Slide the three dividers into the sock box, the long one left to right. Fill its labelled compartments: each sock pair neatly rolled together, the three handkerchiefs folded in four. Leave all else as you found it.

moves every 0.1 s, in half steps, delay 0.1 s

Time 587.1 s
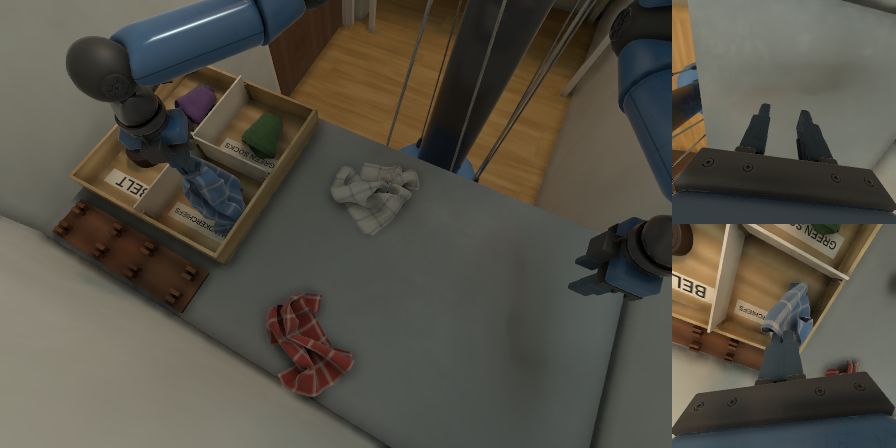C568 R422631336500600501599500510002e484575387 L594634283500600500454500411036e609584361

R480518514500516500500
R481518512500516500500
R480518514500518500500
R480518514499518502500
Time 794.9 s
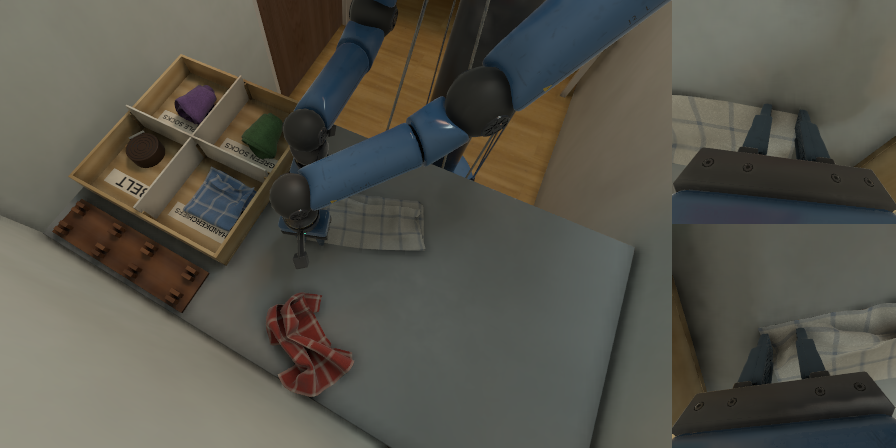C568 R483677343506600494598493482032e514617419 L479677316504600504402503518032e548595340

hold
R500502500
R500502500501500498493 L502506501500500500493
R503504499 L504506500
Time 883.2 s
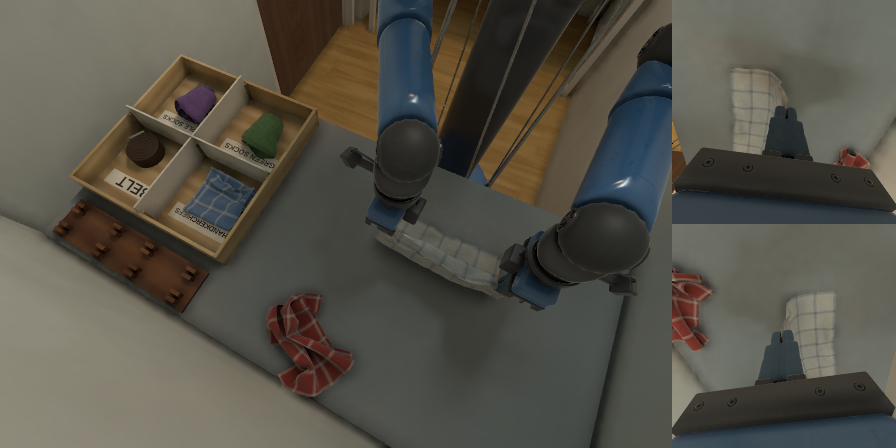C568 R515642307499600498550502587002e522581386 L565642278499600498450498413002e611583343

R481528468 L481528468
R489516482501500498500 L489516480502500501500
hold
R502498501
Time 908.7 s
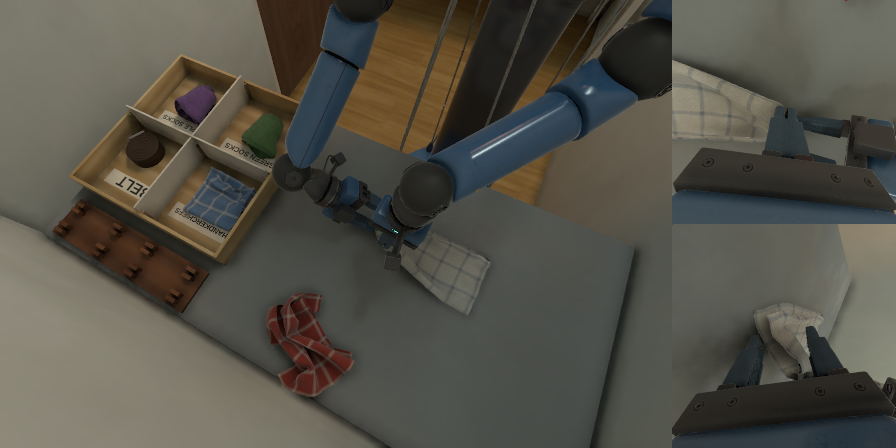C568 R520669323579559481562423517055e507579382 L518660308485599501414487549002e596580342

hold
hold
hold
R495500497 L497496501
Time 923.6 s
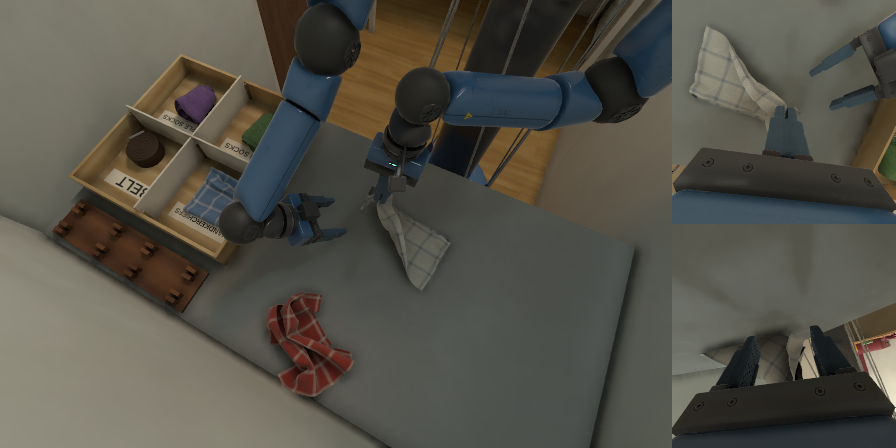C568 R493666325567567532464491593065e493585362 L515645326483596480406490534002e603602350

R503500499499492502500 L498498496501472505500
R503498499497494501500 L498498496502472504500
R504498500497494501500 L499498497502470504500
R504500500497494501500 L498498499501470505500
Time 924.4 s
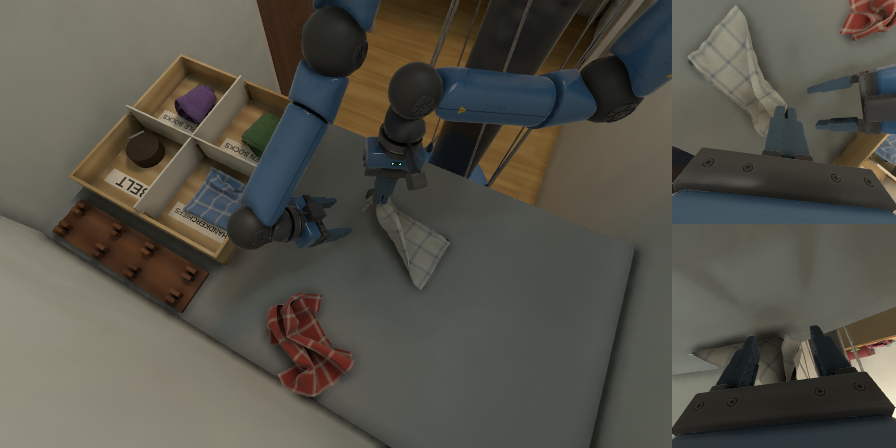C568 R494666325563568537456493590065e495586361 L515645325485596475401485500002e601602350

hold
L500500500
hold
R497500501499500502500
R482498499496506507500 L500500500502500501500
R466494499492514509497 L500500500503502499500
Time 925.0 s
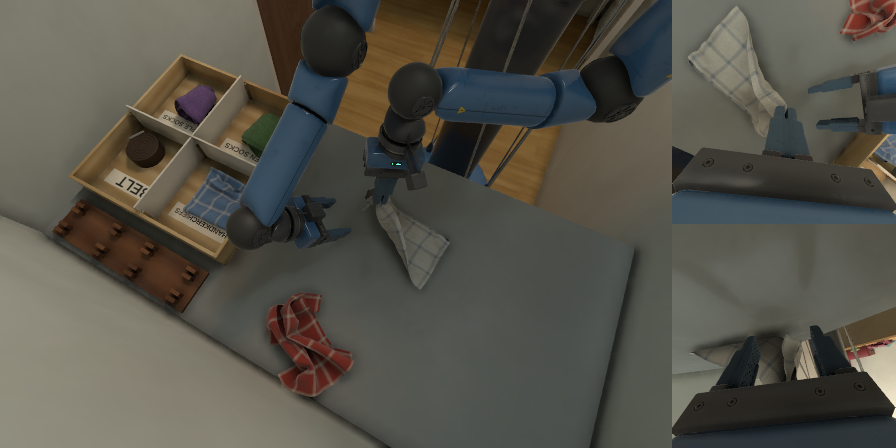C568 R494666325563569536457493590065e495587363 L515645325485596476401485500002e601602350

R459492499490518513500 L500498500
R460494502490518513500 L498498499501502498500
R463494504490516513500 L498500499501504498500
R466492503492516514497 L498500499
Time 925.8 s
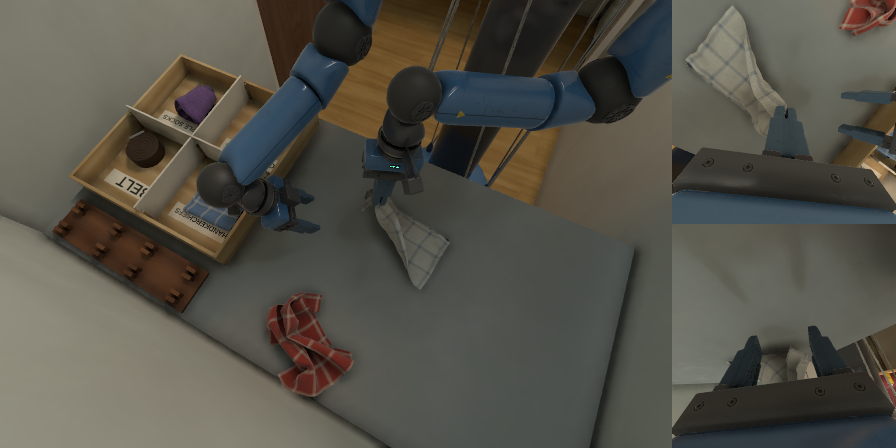C568 R478663326554584509483500599060e499596379 L514645324486597479401486503002e600602350

R480494514499526513500 L498500499502504501500
R482494515500526512500 L498502499502506501500
R483492518500526512500 L498502499503506499500
R486492520499526513497 L497502498503506499500
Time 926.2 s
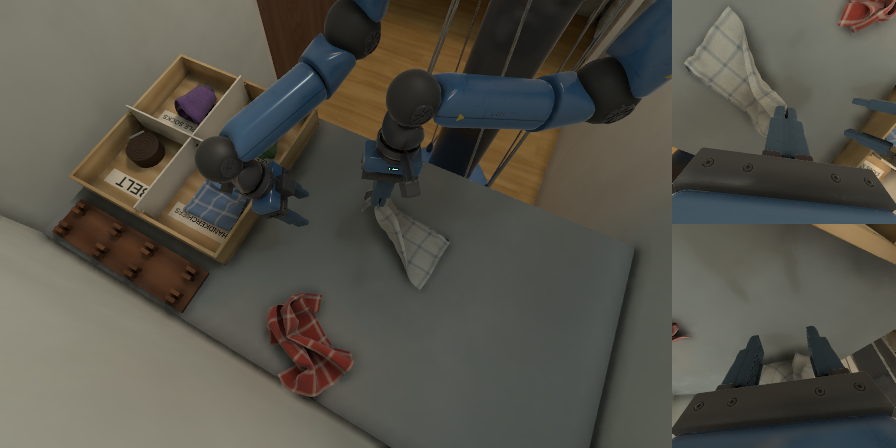C568 R474661329545589499503500600056e504599386 L514645324485597481401486507002e600602349

R488492521499526513500 L497502498503506499500
R490492522499526513500 L497502498502506501500
R491492520499526513500 L495502497502506501500
R493492519499526513497 L497504498503504499500
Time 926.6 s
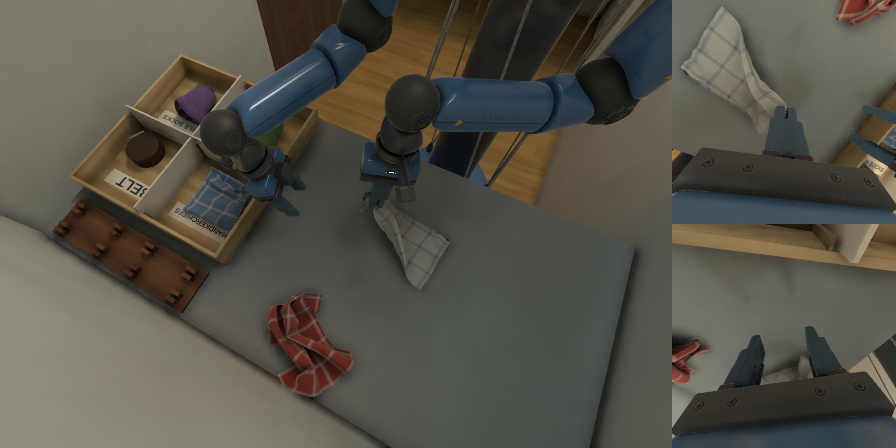C568 R471660333535593490523502597053e510602394 L513646324484597483402486512002e599602349

R499492518499526513500 L495504497503504499500
R502494517500526512500 L495502497502506501500
R503494518501528510500 L494502499502508501500
R508494518505526507496 L494504499503508499500
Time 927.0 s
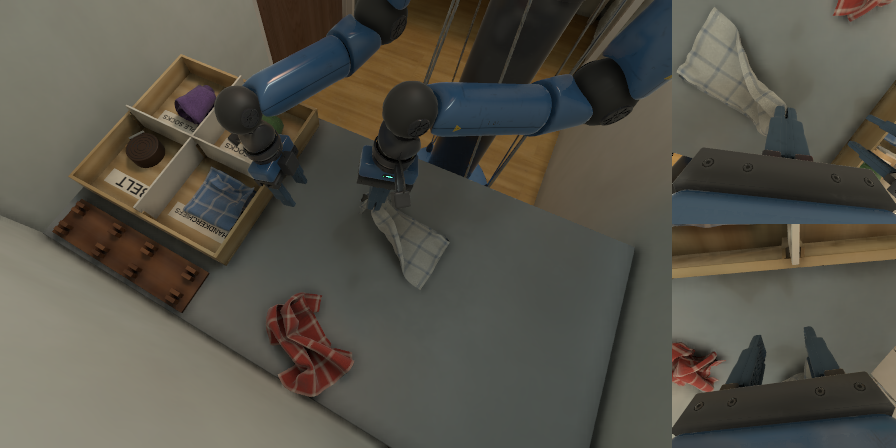C568 R471658337523596484542505590050e518603401 L512646323484598485402486515002e598601348

R510494519506526506500 L493506496503508499500
R510492522507526504500 L493506496503508499500
R512492523507526504500 L492506498503508499500
R513492526506526506497 L492508498503508499500
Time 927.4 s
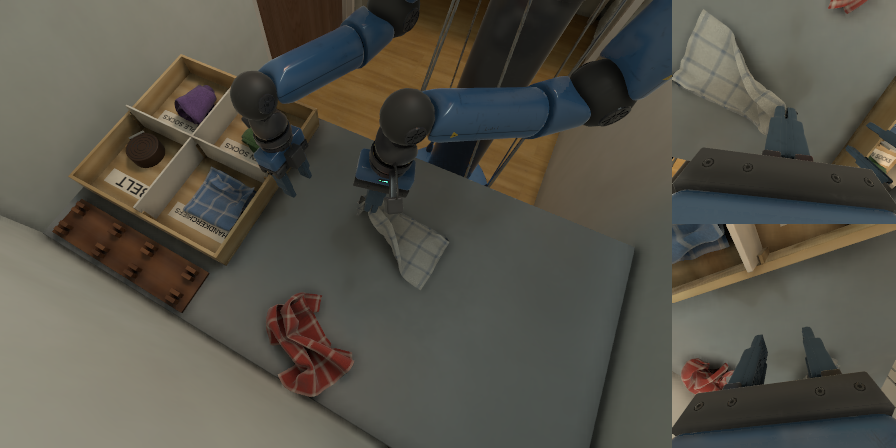C568 R473656342515598484560503580046e523604406 L510648322484598489403486521002e596601347

R513492526504526505500 L490508497503508499500
R513494526506526506500 L490508497503508499500
R513496526506528506500 L490510497503508499500
R513496526506528506497 L490510497504508500500
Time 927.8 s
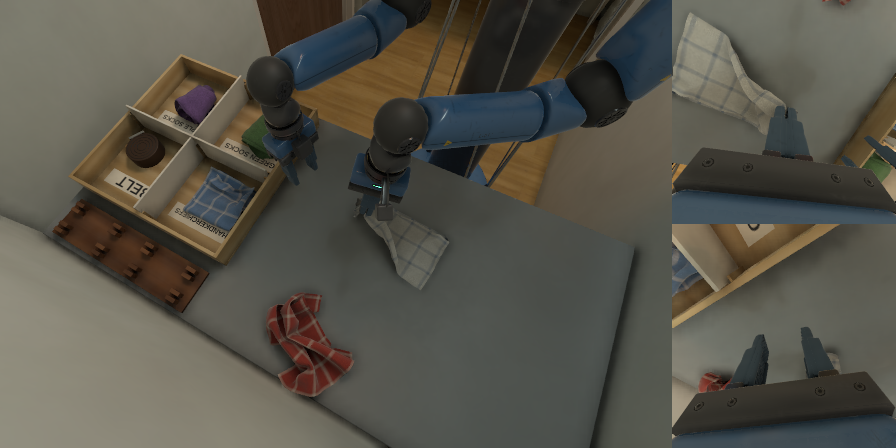C568 R475655348508599486575503566043e529603411 L508650322484598492405487527002e594600346

R514496524507526504500 L489510496504508500500
R514498524505526503500 L489512496503508499500
R514500524503528502500 L488512497503508499500
R514500524504530500496 L489514498503508499500
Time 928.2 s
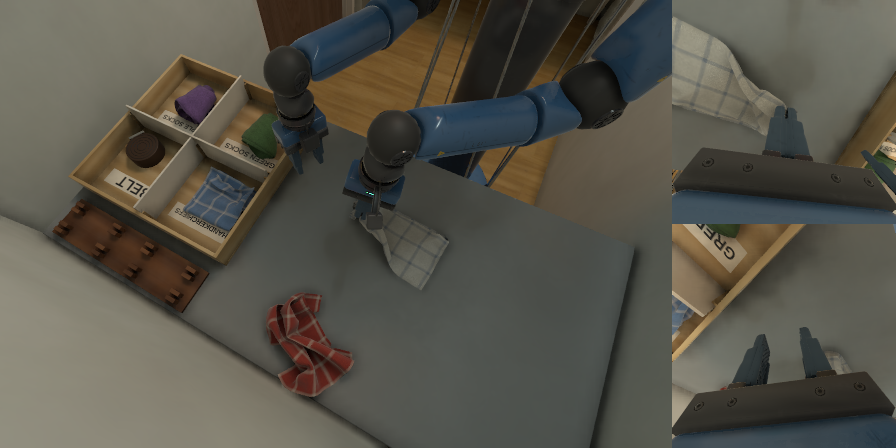C568 R478655353502599489587503549040e534602416 L505653321484599495406486532002e591599345

R516500523504530500500 L488514497504510500500
R517502522503530499500 L485516498504510500500
R520502521504530498500 L485520498505510499500
R520502521504530498497 L485520498505510499500
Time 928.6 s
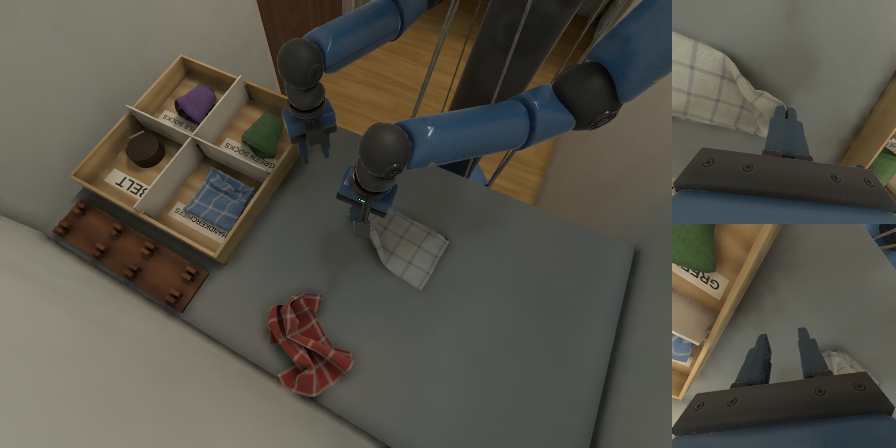C568 R482655358500600491596502528036e538601421 L502656320484599500409486539002e587598343

R519502518503530499500 L485520498503510499500
R518502513503530499500 L486520501503510499500
R517504510504530498500 L486520501504510500500
R514504504503530499500 L486520501504508500500
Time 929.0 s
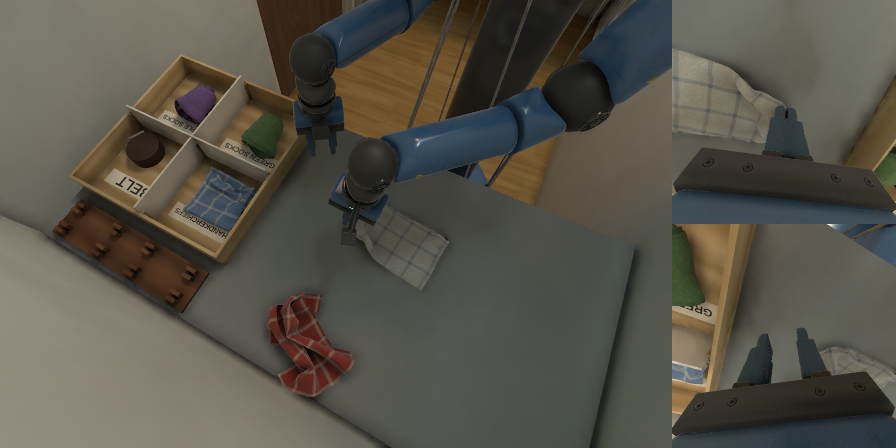C568 R486655362500600494600501505033e540600424 L499661320485599504412485545002e583596341

R513504498503530499500 L486518501504508500500
R512504495501530498500 L486518504504508498500
R513506494501530498500 L486518504503506499500
R516508493500528500500 L486518504503506499500
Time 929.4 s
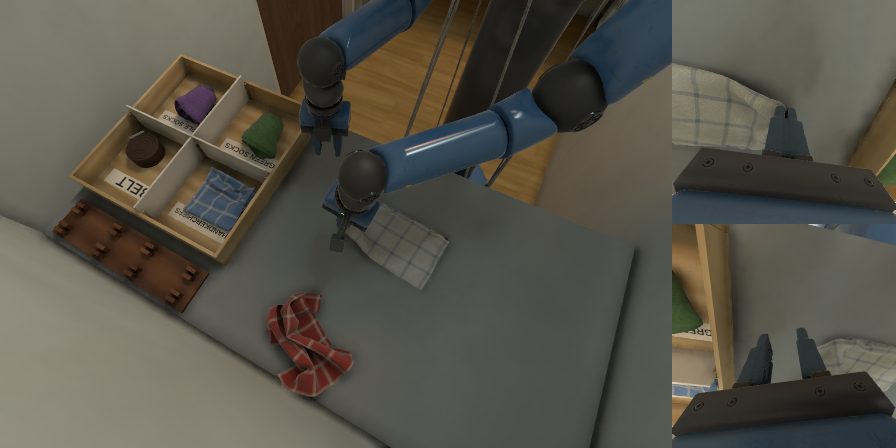C568 R489656361499600496598500482033e540600426 L496665321487599508415484550002e578594340

R517510491500528500500 L485518503503506499500
R518512489501530498500 L486518504504506500500
R519512488501528498500 L485518505504506500500
R520512489500528500500 L485518505504506498500
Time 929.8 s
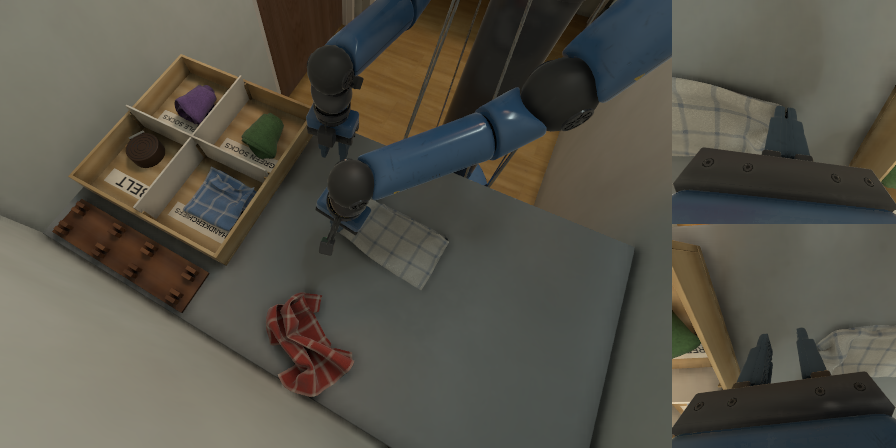C568 R493659359499600497592500460033e538600427 L493670322487599512417483553002e573590338

R522514490500528500500 L485516505504506498500
R521514487500528500500 L487516506503506499500
R514508492500518500500 L493510505
hold
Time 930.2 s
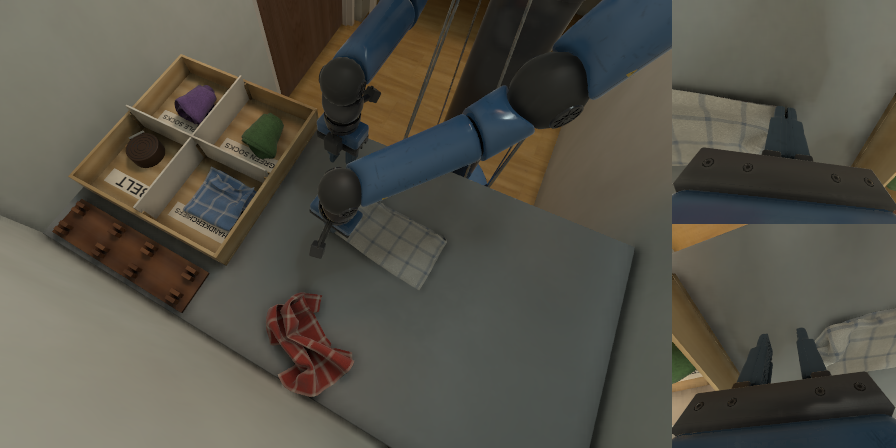C568 R497662357498600497582501442033e536600429 L490674323490598514419483556002e567586337

R502500501
hold
R500500500 L500500500500500500511
hold
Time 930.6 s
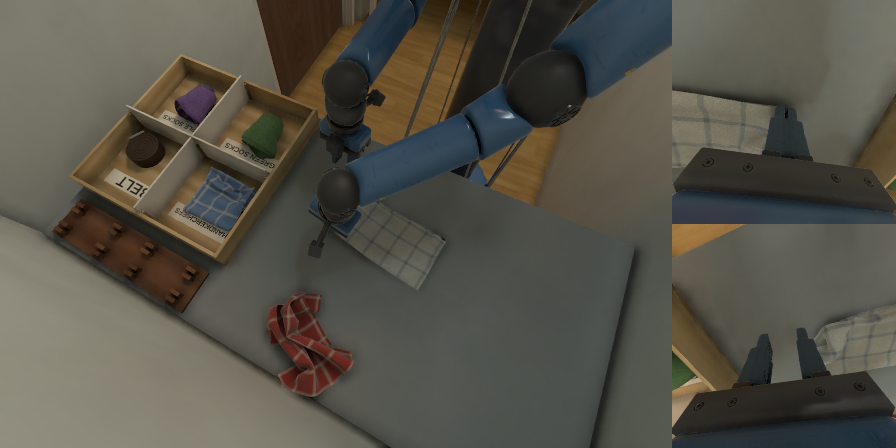C568 R497662357498600497581500442033e536600429 L490674323489598514419483556002e567586337

R499500497 L500500500500500500524
hold
L500500500499500502526
L499500502
L498498503
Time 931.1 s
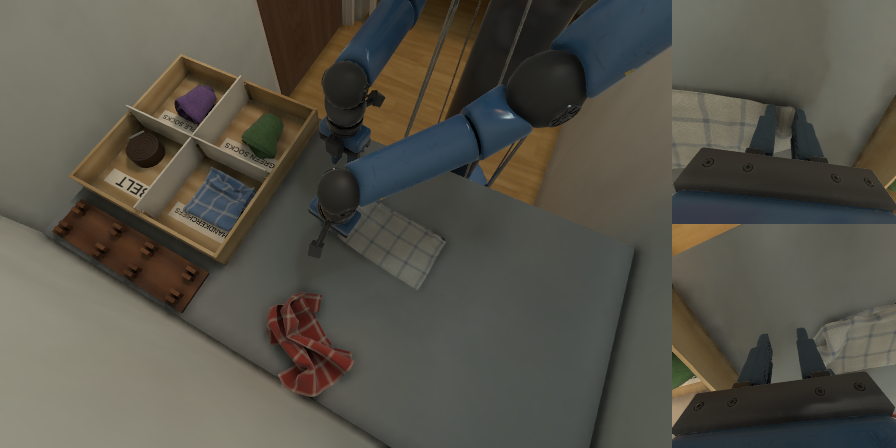C568 R497662356498600497581500442033e536600429 L489674323489598514419483556028e567587337

L496496502
L495494501500500500503
L500478500501496498500
L506460497499492497500
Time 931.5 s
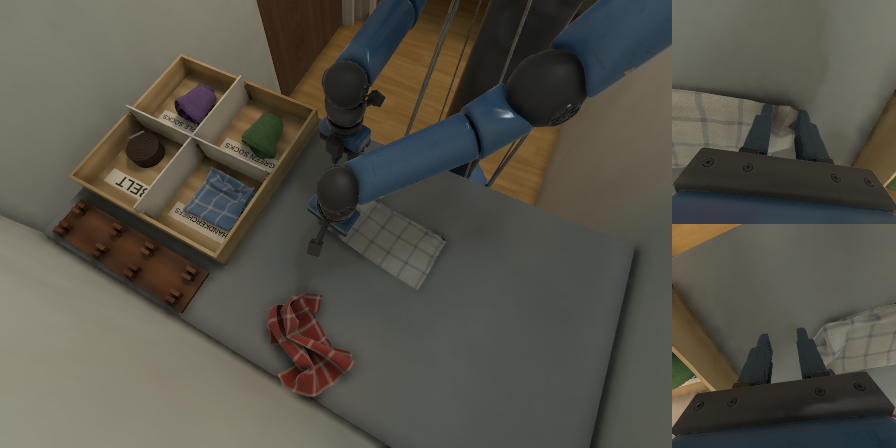C568 R497662356498600497581500442033e536600429 L489673323489598514419483556031e567587337

L510450494498490496500
L513450494498488496500
R500498500501488498500 L516464493499480495500
R499498497501472498500 L517480491499472495500
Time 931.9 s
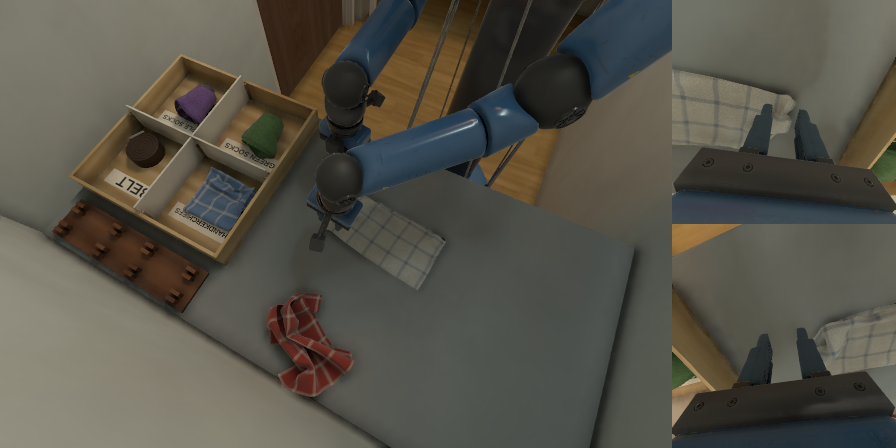C568 R497662356498600497582500443033e536600428 L491662322490599512414485549031e572590339

R498496496500466500500 L519488490499470495500
R498494496500466500500 L522492490499468495500
R497494494502466501500 L525492489499468495500
R493492492502464501500 L529492489499470495500
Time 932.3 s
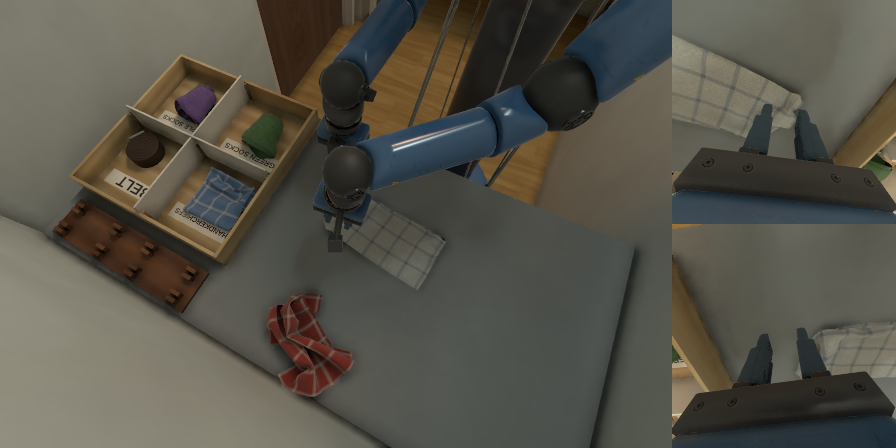C568 R497661355499600497594500465033e535601427 L495660320491599508404490527031e577593339

R492492491501464498500 L530492488498470496500
R492492491501466498500 L533494487498468496500
R493492489502466501500 L533494487499468495500
R491490488502466501500 L533496487499470495500
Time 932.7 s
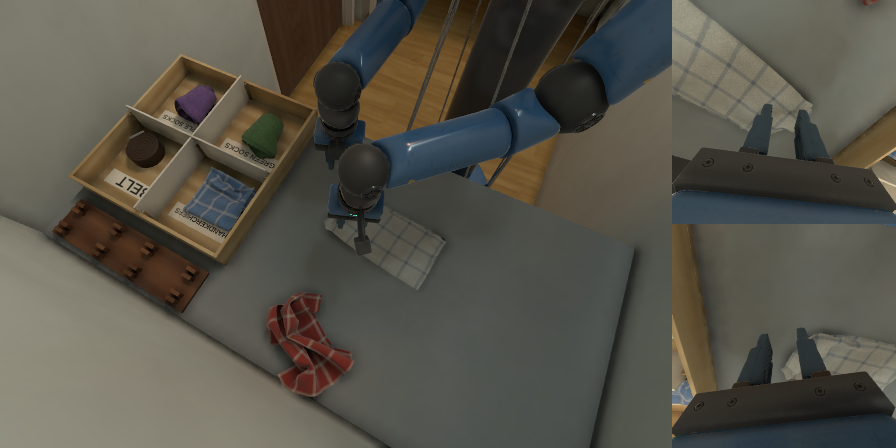C568 R495660353500600498600500491033e534601424 L502658317493600505400493503031e582596340

R489490487502466501500 L535496488497470494500
R489492487500466500500 L535496488497468494500
R490494485500466500500 L535498488499468495500
R490494485503466499500 L534498490499470495500
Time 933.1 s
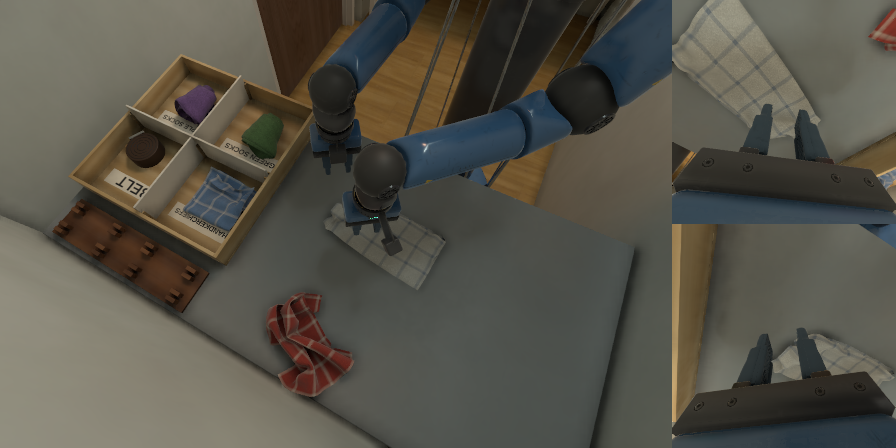C568 R493658350500600499598500518033e532602420 L510657314496600502402497480031e587598341

R490496485503466499500 L531498490499470495500
R490498485500466500500 L531500490498470496500
R493498484500466500500 L530500492499468497500
R494498478500466500500 L531500495501466498500
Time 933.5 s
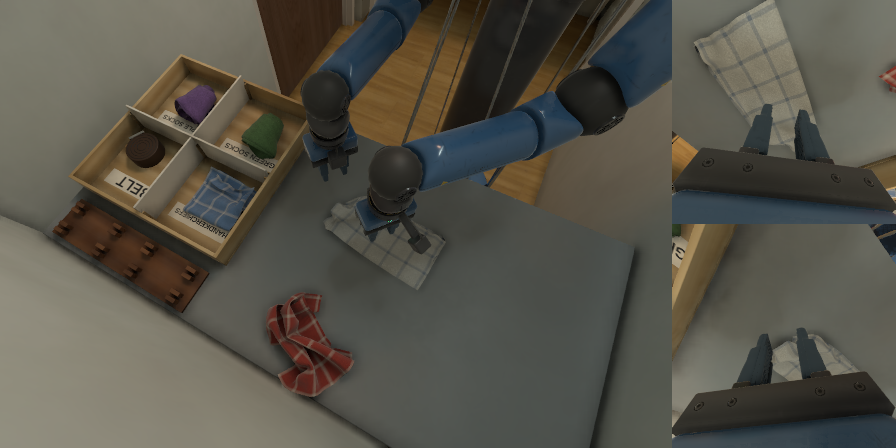C568 R491657347501600500590499543033e530603416 L517657312499600500410499457031e592599342

R497498473500466500500 L531498495500466500500
R498500467500466500500 L533500496500466500500
R501500462500466500500 L534500497502466501500
R505498459500466500500 L534500497502466501500
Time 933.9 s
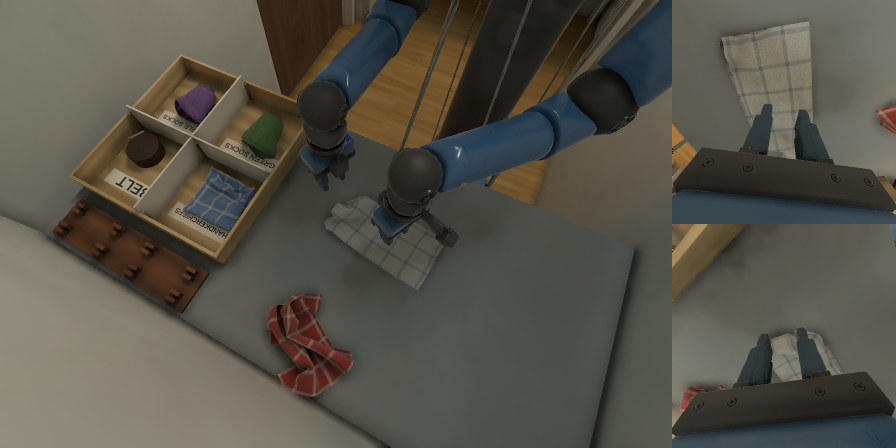C568 R490657341501600501576499565033e526603410 L524657311499600500424500435031e598601344

R508498458500468500500 L533500498499468502500
R508500454499468502500 L535500499500468500500
R511500453499466502500 L535500499502466501500
R513498454500466500500 L532500500502466501500
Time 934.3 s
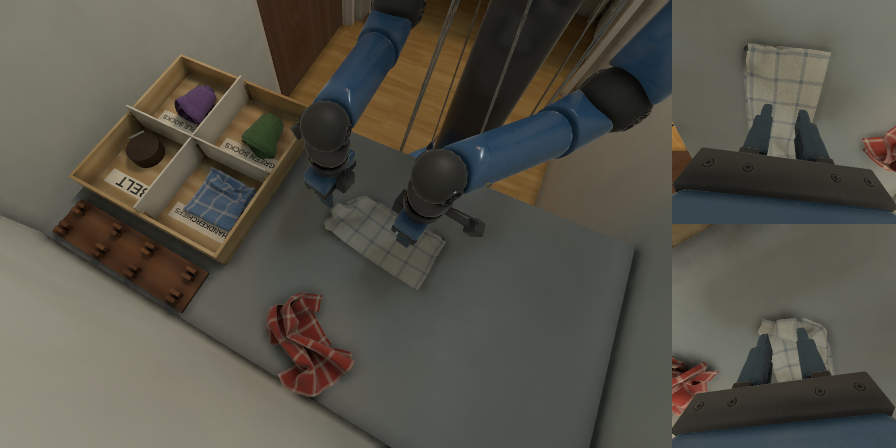C568 R492657331500600501557500582033e523604403 L531657311498600501443499418031e605603346

R515498453498466499500 L530500501500466500500
R517500454498466499500 L529500503500466500500
R518500457500466500500 L528500504500466500500
R520498461500466500500 L524500502500466500500
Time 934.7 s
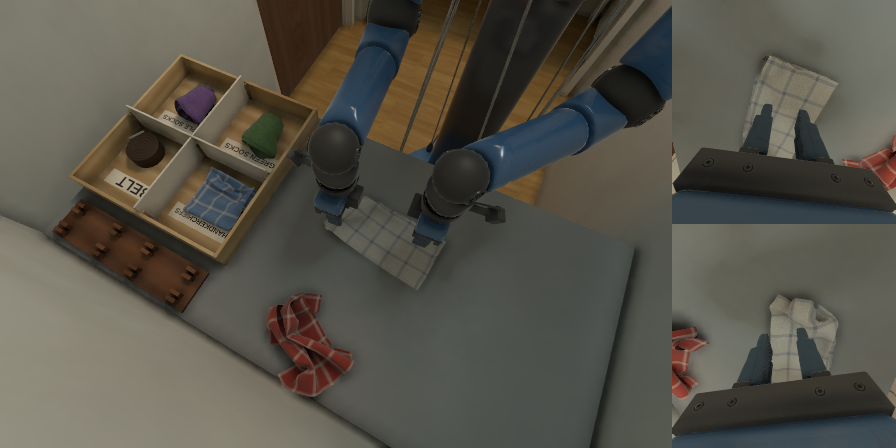C568 R495657321500600500533500594033e520603395 L538657311497600500467499406031e611603349

R521498464500466500500 L521500503502466501500
R522500469500468500500 L519500504502468501500
R525500473499468497500 L514500504499468502500
R526500476499466497500 L513502505499466502500
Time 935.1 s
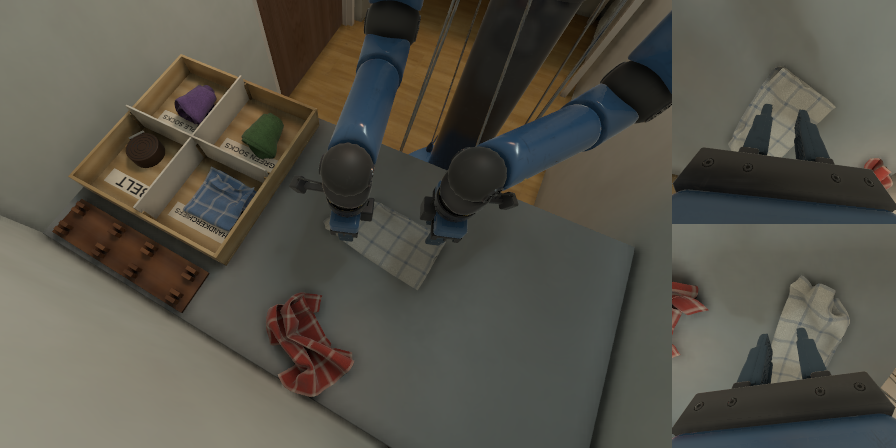C568 R500657313500600501508499600033e520602389 L542657312496600500492500400031e615604351

R527502477501466498500 L513504505499466502500
R527502477501468498500 L511504504498468503500
R528502475499468497500 L511504504498468503500
R530504476499466497500 L511506504499466502500
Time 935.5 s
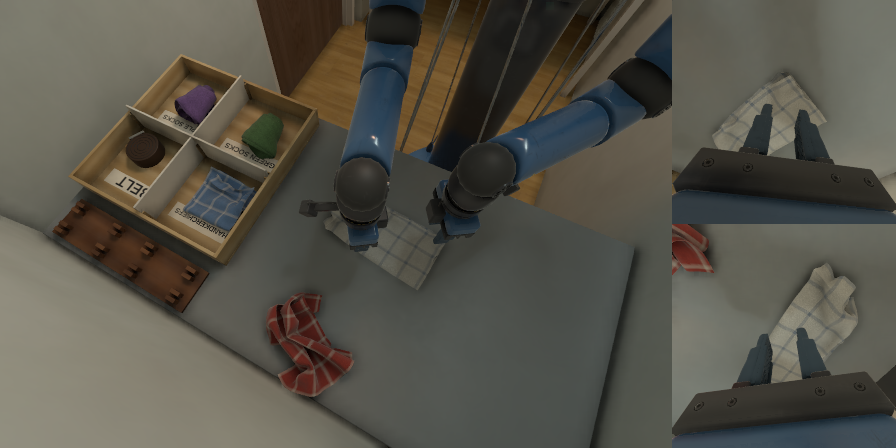C568 R506657308501600501483499598033e520601385 L545658313494600498517499402031e619604353

R532506477501466498500 L511508504499466502500
R532506477501468498500 L511510504498468503500
R532506477501468498500 L510510503498468503500
R533508475498466499500 L509512505499466502500
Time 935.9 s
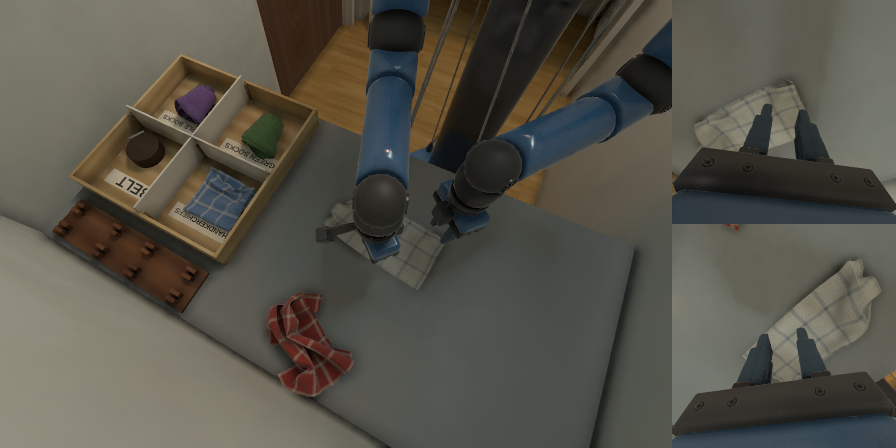C568 R513659302502600502458499591033e521600380 L548660313493600495542498409031e622603355

R535508476498466499500 L507512504499466502500
R535508476501468498500 L507512504500468504500
R536510477501468498500 L507512504500468504500
R539510476501466498500 L507514504498466503500
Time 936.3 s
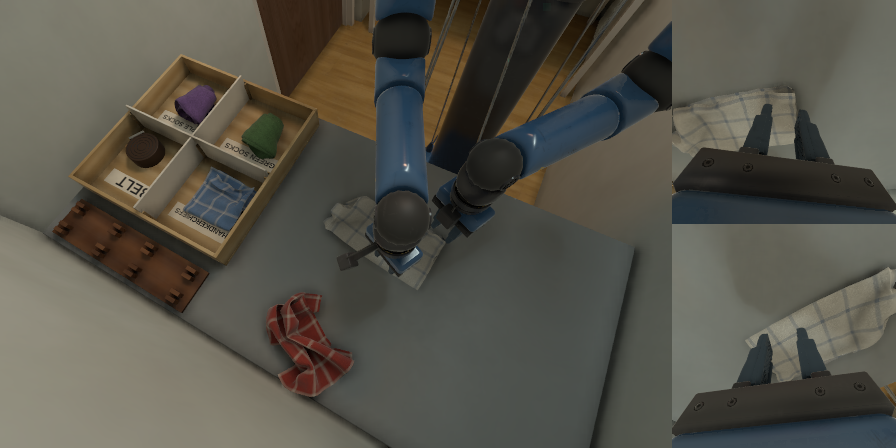C568 R521661297502600503436499577033e523598374 L549662314493599493564499423031e624603356

R538508478501466498500 L506514506498466503500
R535508479499468497500 L504514505499470502500
R524506486499480497500 L502508501499480502500
hold
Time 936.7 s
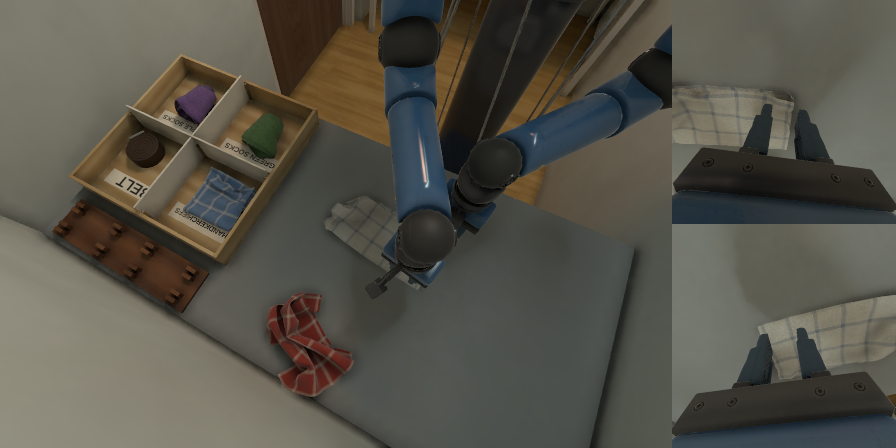C568 R529663292502600504420499559033e525596369 L550666315493599490580500440031e626603357

hold
L501500503
R500500500
R504510500 L495508504503500499500
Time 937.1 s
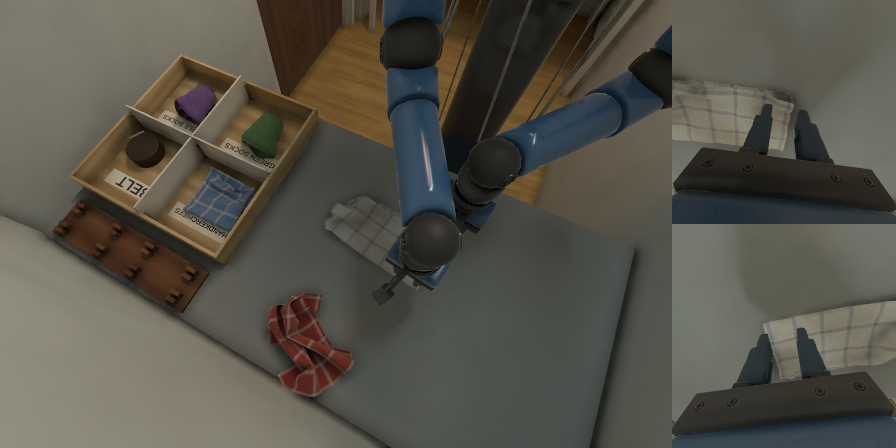C568 R529663292503600504419500559033e525596369 L550666315493599490581500442031e626603357

R508524502503498499500 L489516507505498496500
R508528502504496498500 L487518506505498496500
R506526501502496497500 L490518506505498496500
R503524502501498498500 L494520506505496499500
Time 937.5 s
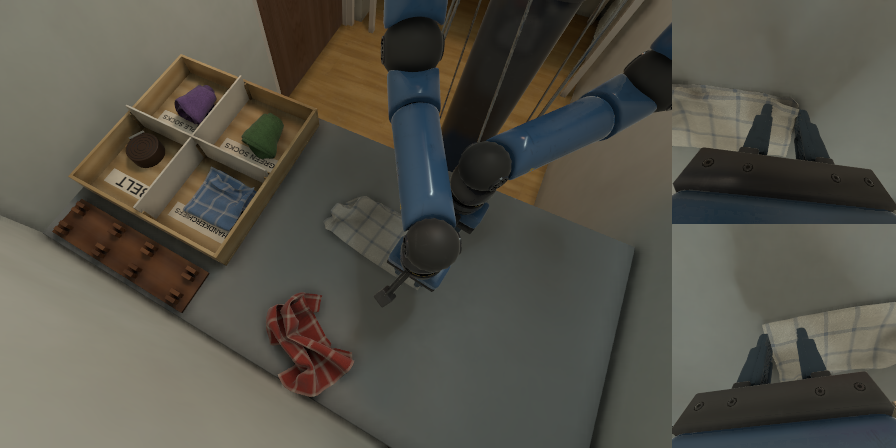C568 R531668292504600506418500557033e525595367 L548669317495600493582500442031e623603355

R502524504503498499500 L495518504505496499500
R503520502 L499518502
R503518499 L499518502
R501518498 L500516500
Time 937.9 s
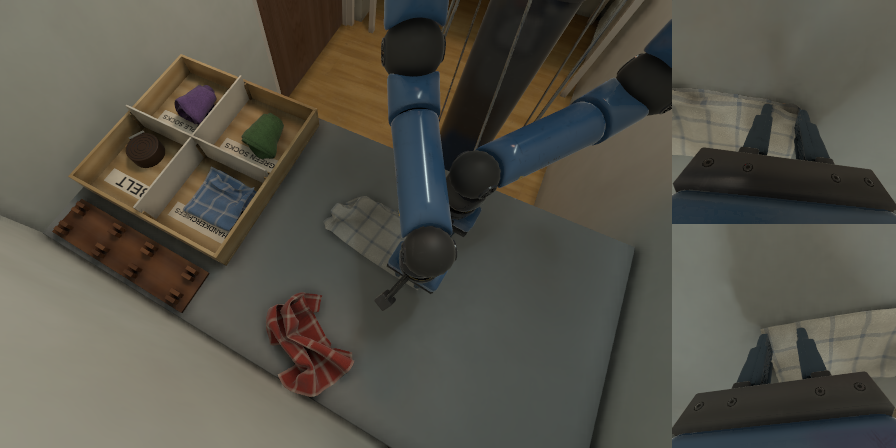C568 R531673293505600508417500556033e526594365 L548673317497600495583500444031e621604354

R500516500 L500514500
R499510502 L500510500
hold
hold
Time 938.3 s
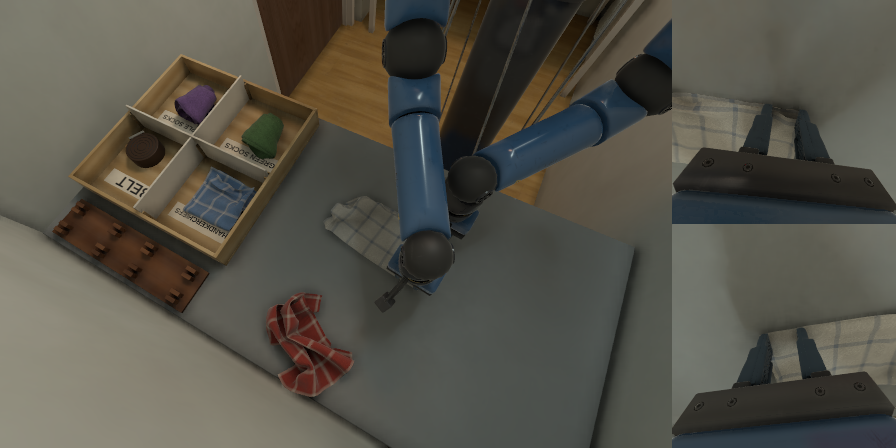C568 R531676293505600508417500556033e526593364 L548676317497600495583500444031e621604354

R500498500
hold
R500502500500498500500 L500502500
R501504498 L498504499498500499500
L498506499
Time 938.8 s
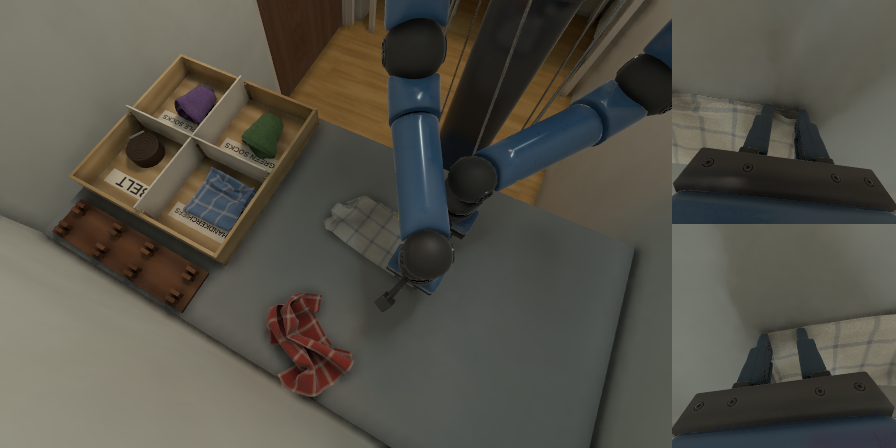C568 R531676293505600507417500556033e526593364 L548677317497600495583500444031e620604354

R500502500498500499500 L500506500
R499504502 L501504498
R501504503 L501504498
R502504501 L500506500
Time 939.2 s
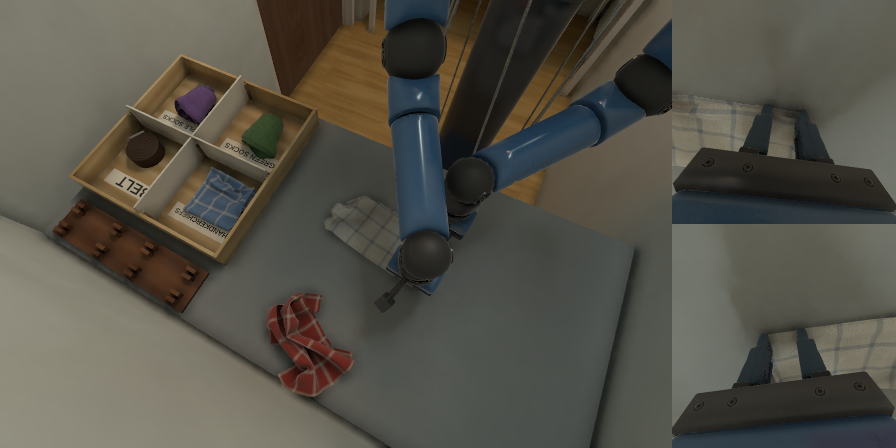C568 R531677293505600507417500555033e526593364 L547677317497600495583500444031e620604354

R500504500
R500504500
R500504500500500500492 L500506500501500498493
R497504501
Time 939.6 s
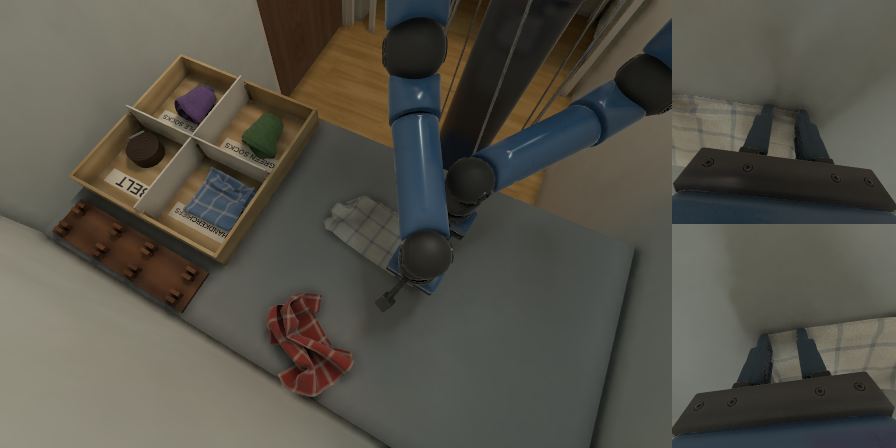C568 R531677293505600507417500555033e526593364 L547677317497600495583500444031e620604354

R495504504501500498490 L498506503500500500490
R493504505 L495506504
R493504505500500500490 L495506504500500500490
R493504505 L496506502501500498492
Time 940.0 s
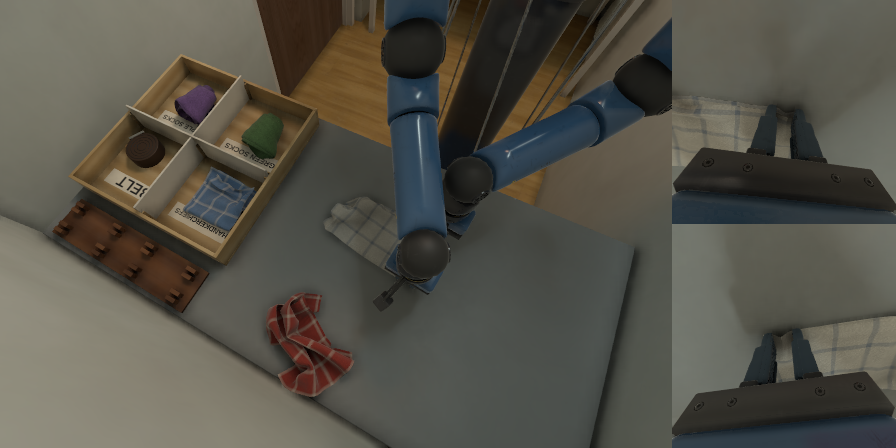C568 R530677293505600506417501555014e525594365 L546677318496600495583500444021e620604353

R494506506502500501493 L495506504501500498490
R492506507503500499493 L494506506500500500490
R491504508501500498495 L494506506500500500493
R492504507 L495506504500500500494
